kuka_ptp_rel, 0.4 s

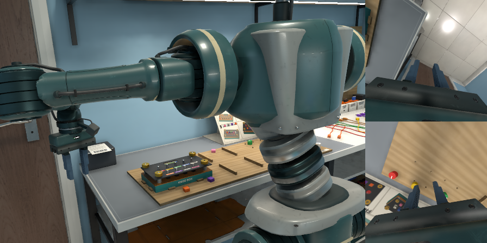R joints 70 60 -81 78 -98 80 -28, 499 -414 73, 0 0 -100, -71 70 0, 35. L joints 94 88 -105 112 86 -80 -138, 357 435 124, 0 0 -100, -31 95 0, 35. Torso joints 417. Base. Camera -488 539 448, 86 -45 -24, -48 -88 -6

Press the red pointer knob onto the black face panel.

R: PTP_REL {A1 0.34, A2 -5.83, A3 1.23, A4 -24.31, A5 1.91, A6 -1.12, A7 -22.27}
